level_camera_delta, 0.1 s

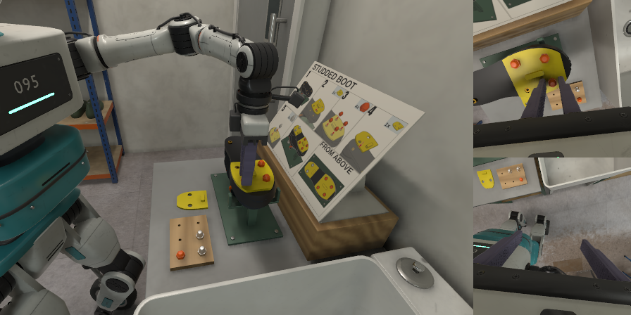R -293 89 193, 0 100 0, -12 0 -99, 128. L 44 356 477, 0 100 0, 9 0 -100, 27. Base. Camera 536, 3 54 84, 100 -6 0

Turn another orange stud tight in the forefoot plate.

R500500500 L500500500500500500501
